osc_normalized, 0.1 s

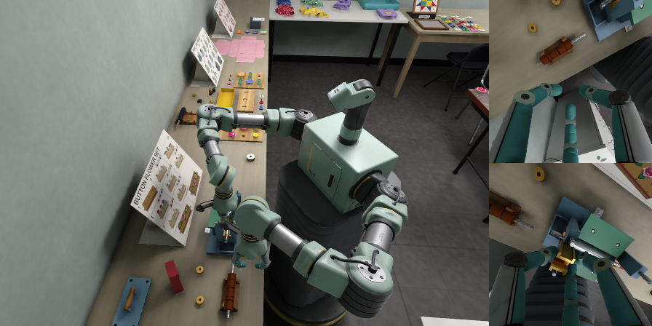R 446 -77 155, -1 1 -100, -53 -85 0, 12, tips 0 -30 146, 5 3 146, -4 4 145. L 460 143 235, 0 0 -100, -51 -86 0, 32, tips 0 24 146, 21 -12 146, -21 -12 147. Base. Camera 664 505 1056, -32 -64 -70, -89 45 0

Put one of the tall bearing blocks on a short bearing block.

[0.001, 0.000, -0.065, 0.000, 0.000, 0.000, 0.61, 0.000, 0.000, 0.000, 0.000, 0.000, 0.000, 0.000, 0.000, 0.000, 0.000, 0.000, 0.000, 0.000, 0.000, 0.000, 0.55, 0.000, 0.000, 0.000, 0.000, 0.000, 0.000, 0.000, 0.000, 0.000, 0.000, 0.000, 0.000]
